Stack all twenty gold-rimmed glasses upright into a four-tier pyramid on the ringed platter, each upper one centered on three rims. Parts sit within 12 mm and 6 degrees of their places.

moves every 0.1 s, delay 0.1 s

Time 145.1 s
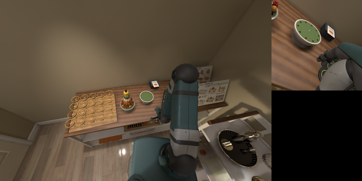C550 R547703344499600500508500600096t515488623i521606624m504606625e550562324

hold
B500500502
B500500507
B500500514
B500500521
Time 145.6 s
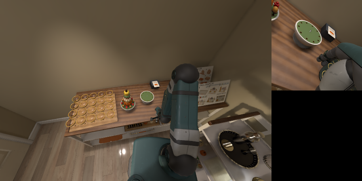C550 R547703344499600500508500600096t515488623i521606624m504606625e550562324

B500500528
B500500535
B500500541
R499500500 B500500546
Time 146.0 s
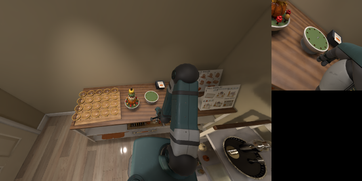C550 R547703344499600500508500600096t515488623i521606624m504606625e550562324

B500500552
B500500558
B500500562
B500500566
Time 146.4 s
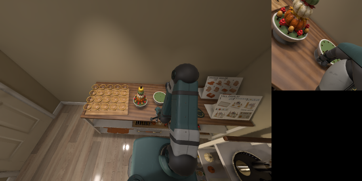C550 R547703344499600500508500600096t515488623i521606624m504606625e550562324

B500500571
B500500575
B500500578
B500500580
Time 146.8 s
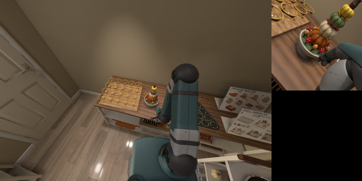C550 R547703344499600500508500600096t515488623i521606624m504606625e550562324

B500500582
R499500500 B500500584
B500500585
B500500585
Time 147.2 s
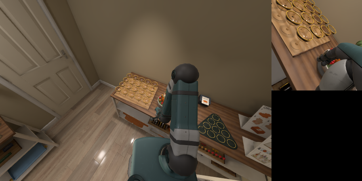C550 R547703344499600500508500600096t515488623i521606624m504606625e550562324

B500500585
B500500584
B500500583
B500500580
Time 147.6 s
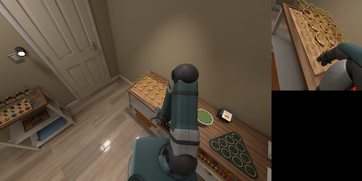C550 R547703344499600500508500600096t515488623i521606624m504606625e552562324

B500500578
B500500575
B500500571
B500500567
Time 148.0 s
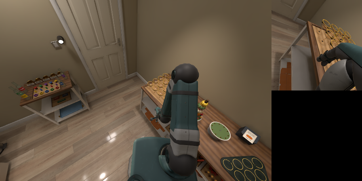C550 R547703344499600500508500600096t515488623i521606624m504606625e552562324

B500500563
B500500557
R501500500 B500500552
B500500546
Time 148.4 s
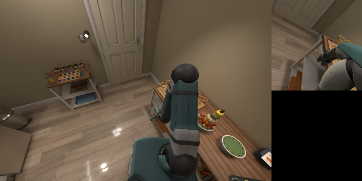C550 R547703344499600500508500600096t515488623i521606624m504606625e550562324

B500500540
B500500534
B500500528
B500500521
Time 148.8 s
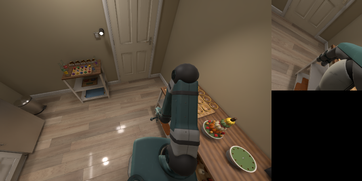C550 R547703344499600500508500600096t515488623i521606624m504606625e550562325

B500500513
R501500500 B500500507
B503500502
B512500500
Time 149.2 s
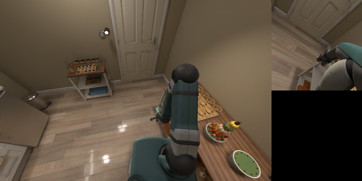C550 R547703344499600500508500600096t515488623i521606624m504606625e550562325

B523500499
B534500499
B544500499
B553500499
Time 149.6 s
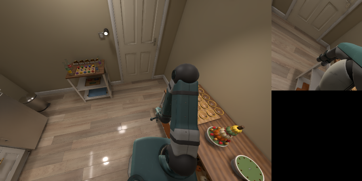C550 R547703344499600500508500600096t515488623i521606624m504606625e550562322

B560500499
R500500501 B564500499
B566500498
B566500498
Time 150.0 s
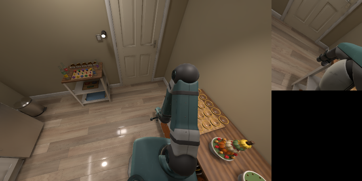C550 R547703343499600500508500600096t515488623i521606624m504606625e550562324

B564500499
B560500499
B554500499
B546500499
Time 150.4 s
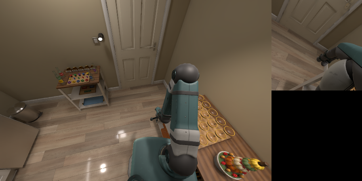C550 R547703343499600500508500600096t515488623i521606624m504606625e550562324

B537500500
B526500500
B514500500
B504500498
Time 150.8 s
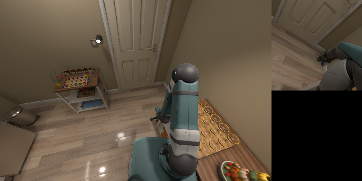C550 R547703343499600500508500600096t515488623i521606624m504606625e550562323

B500500493
B499500486
B500500477
B500500469
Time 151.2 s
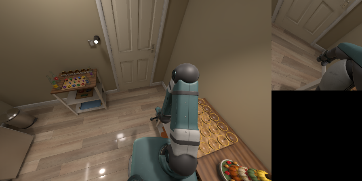C550 R547702343499600500508500600096t515488623i521606624m504606625e550562324

R501500500 B500500461
B500500454
B500500447
B500500441
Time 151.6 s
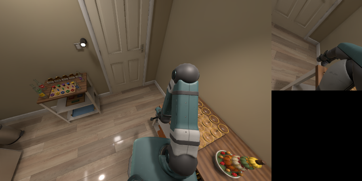C550 R548703344499600500508500600096t515488623i521606624m504606625e550562324

B500500435
B500500430
R501500500 B500500426
B500500424
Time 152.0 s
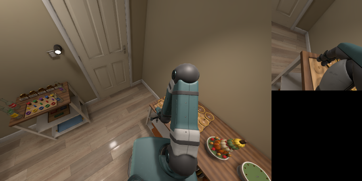C550 R548703344499600500509500600096t515488623i521606624m504606625e550562324

B500500420
B500500418
B500500417
B500500416
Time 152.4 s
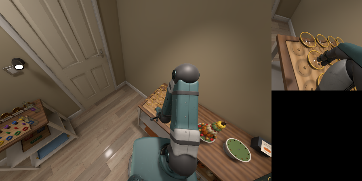C550 R548703344499600500509500600096t515488623i521606624m504606625e550562324

B500500417
B500500419
B500500420
B500500423
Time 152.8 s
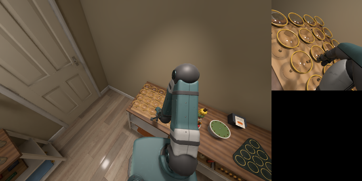C550 R548703344499600500509500600096t515488623i521606624m504606625e550562324

B500500427
B500500432
B500500437
B500500443
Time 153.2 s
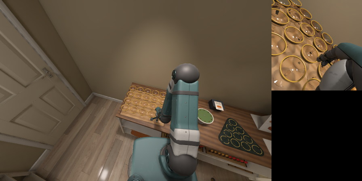C550 R548703344499600500509500600096t515488623i521606624m504606625e550562324

B500500450
B500500457
B500500464
B500500471
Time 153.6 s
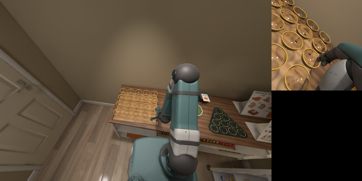C550 R548703344499600500509500600096t515488623i521606624m504606625e550562324

R499500500 B500500479
B500500487
hold
hold
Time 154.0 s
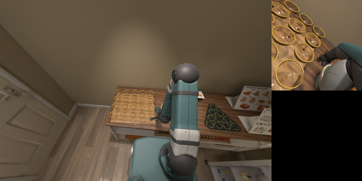C550 R547703344499600500508500600096t515488623i521606624m504606625e550562324

R499499502t500501500i500499500m500499500 B500500500
R491497510500497500500t500503501i500498501
R482494520500494500500t500509503i500495502m500497501
R472490530500491500500t500501500i500499500m500499500
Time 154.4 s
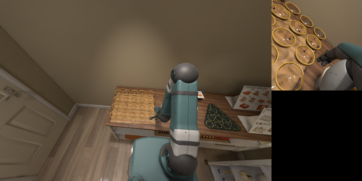C550 R543701348499600500504500600096t515491624i521604625m504605625e547561323

R466488537500490500500m500499500
R463488540500490500500t500496499i500503499
R463488540500490500500i500504499
R463487540500491500500
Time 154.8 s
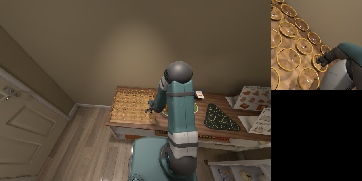C550 R527696367500600499487501599096t515490624i521602625m504604626e538557320

R463487539501492500500
R462487539501493501500
R462488540500494501500
R463488540500494500500
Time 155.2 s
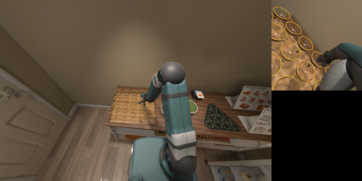C550 R513691382500600499478501598096t515490624i521604625m504604626e531558319

R463487539501494500500
R463487539501495500500
R463487539500495500500
R463488539500496500500
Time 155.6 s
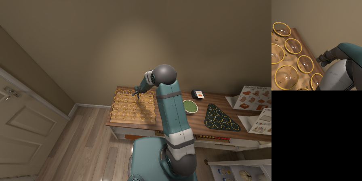C550 R497685399500600499470501595096t515490624i521604625m504604626e525563322

R464488540501496501500
R464488540501496501500
R464487539501496500500
R464487539501497500500
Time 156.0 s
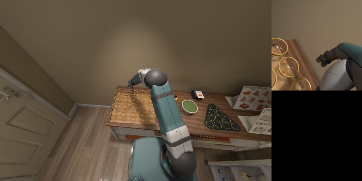C550 R481680416500600499465501594096t515490624i521604625m504604626e519572326

R466488538501497501500
R472490531
R480493521501498500500
R490496511
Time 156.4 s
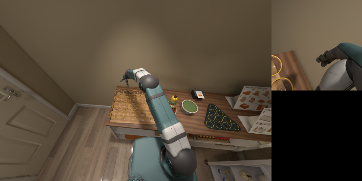C550 R469676429500600499461501592096t515490624i521604625m504604626e514584331

hold
hold
hold
R500501500
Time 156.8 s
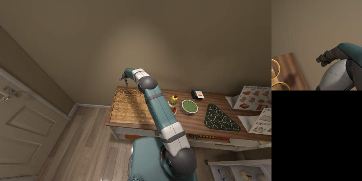C550 R468676430500600500461500592096t515490624i521604625m504604625e514585331

R500506500e500505500
R500512500e500512500
R500519500e500518500
R500523500e500521501
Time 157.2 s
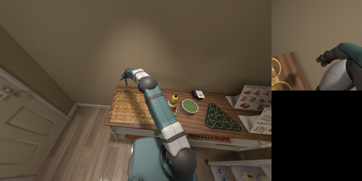C550 R468677430500600500461500592096t515490624i521604625m504604625e514586331

R500522500e500520500
R500519500e500519500
R500518500e500519500
R501518500e500518499
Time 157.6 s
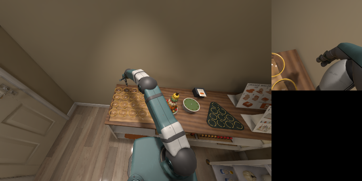C550 R468678430500600500461500592096t515490624i521604625m504604625e514587332

R501519500e500519500
R500518500e500519500
R500519500e500519500
R500518500e500518500
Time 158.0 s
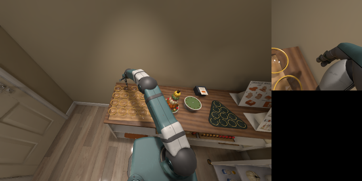C550 R468678430500600500461500592096t515490624i521604625m504604625e514587332

R500518499e500517500
R500516500e500517499
R500517500e500519500
R500520500e500520500
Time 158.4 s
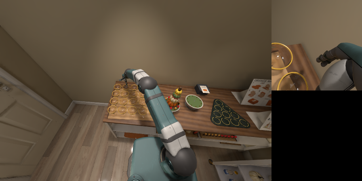C550 R468677430500600500461500592096t515490624i521604625m504604625e514586332

R500520500e500519500
R500518500e500518500
R501515500e501516499
R501510500e501513498
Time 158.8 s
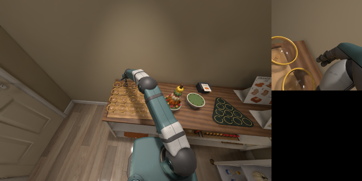C550 R468677430500600500461500592096t515490624i521604625m504604625e514586332

R500504500
hold
hold
hold
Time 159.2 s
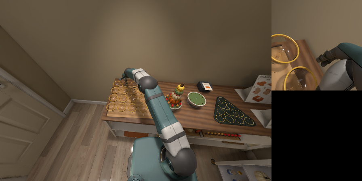C550 R468676430500600500461500592096t515490624i521604625m504604625e514585331

hold
R501511500
R501521500
R501524500
R501520500
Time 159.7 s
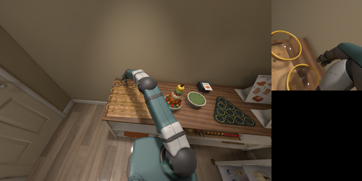C550 R468682430500600500461500592096t515490624i521604625m504604625e513590332

R501512500
hold
hold
R500500500
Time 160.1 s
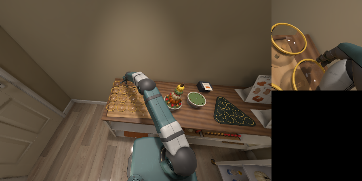C550 R468686430500600500461500592096t515490624i521604625m504604625e513592333

Rt500507501i500496501m500496500
hold
Ri500496500m500495500
Rt500504500i500496500m500495500
Rt500503500m500495500
Rt500503500i500496500m500495500
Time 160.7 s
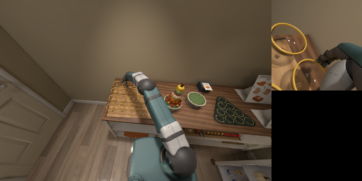C550 R468686430500600500461500592085t515498625i521597626m504598625e513592333

Rt500504500i500496500m500495500
Rm500495500
Rt500499500i500502500m500495500
Rt500498500m500495500
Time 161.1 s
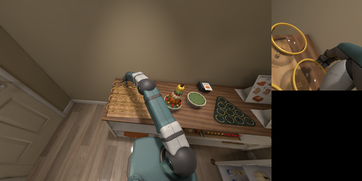C550 R468686430500600500461500592080t515499624i521596626m504592625e513592333

Rt500503500i500498500m500499500
Rt500513501i500492501m500499500
Rt501521501i500487501m500497500
Rt501520500i500488500m500494499
Ri500488501m500493499
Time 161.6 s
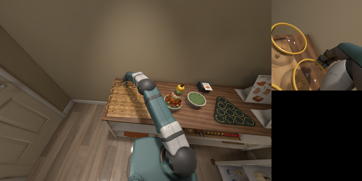C550 R468686430500600500461500592076t515502625i521594626m504592626e513592333

hold
hold
R500485500i499488501
R500470500
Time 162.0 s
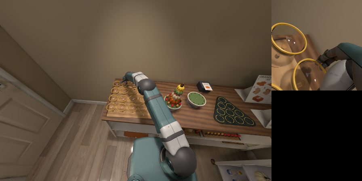C550 R469684430500600500461500592075t515502625i521594626m504591625e513590333

R500455499
R501448499
R504444500500501500500
R510444500500502500500
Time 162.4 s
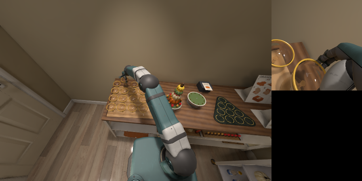C550 R470660430500600500462500592075t515502625i521594626m504591625e515578329

R521449500500503500500
R532458500499505500500
R543472501499506500500
R551487501500507500500
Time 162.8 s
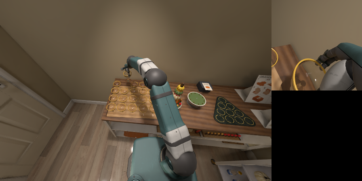C550 R482645430500600500468500595075t515502625i521594626m504591625e522567324

R556496501500508500500
R558500501500509500500
R557501501500509500500
R557501501500509500500
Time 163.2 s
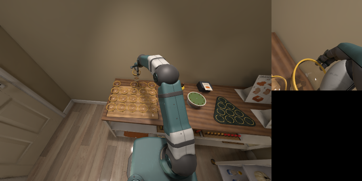C550 R506644431500600500480500598075t515502625i521594626m504591625e532561322

R558501501500509500500
R559502501499509499500
R558501501500509499500
R558501500500509500500
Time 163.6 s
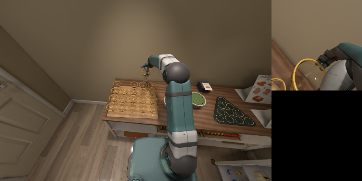C550 R530645431500600500494500600075t515502625i521594626m504591625e541559321

R558500498500509500500
R558501497500509500500
R558501495500509500500
R558501493500509500500
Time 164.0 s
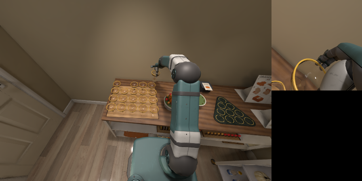C550 R554646430500600500508500600075t515502625i521594626m504591625e550558321

R557501492500509500500
R557501491500509500500
R557501489500509500500
R557501487500509500500
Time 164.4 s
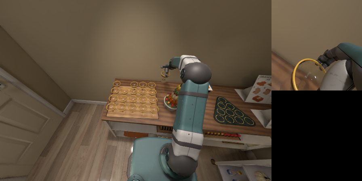C550 R578646427500600500522500598075t515502625i521594626m504591625e558558319

R556501485500509500500
R555501483500509500500t500518500
R555501481500509500500
R554501479500509500500
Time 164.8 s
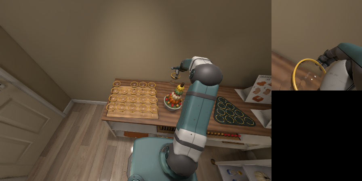C550 R605647419500600500537500593075t515502625i521594626m504591625e567558317

R553501477500509500500
R552501475500509500500
R552501473500509500500
R551501471500509500500
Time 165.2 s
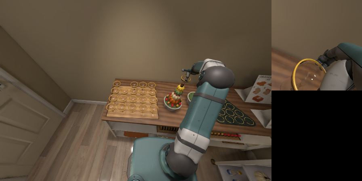C550 R624648410500600500548500588075t515502625i521594626m504591625e575558313

R549501470500509500500
R548501468500509500500
R547501466500509500500
R546501464500509500500
